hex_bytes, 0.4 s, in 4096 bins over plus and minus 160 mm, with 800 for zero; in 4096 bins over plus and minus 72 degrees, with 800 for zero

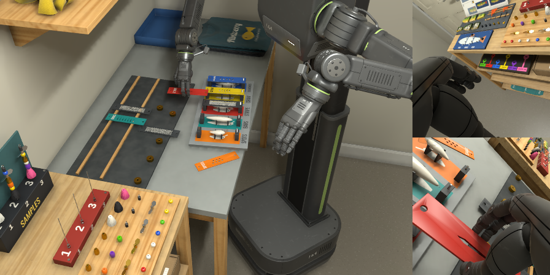R -95 1051 1440, 1 100 -1, -17 -1 -99, 34, tips 13 15 105, 20 61 105, 5 61 106, -9 36 47, -18 35 43. L 191 757 830, 0 100 0, 77 0 64, 81, tips 13 10 103, 18 -89 104, 3 -90 105, -11 -90 102, -24 -88 86. Base. Camera 1963, -1 67 74, 100 2 0

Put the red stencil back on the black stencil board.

27B7ED83780A7F083CC50800800800800800800800800800800800800800800800800800800800800800000800800800800800800800800800800800800800800800800800800
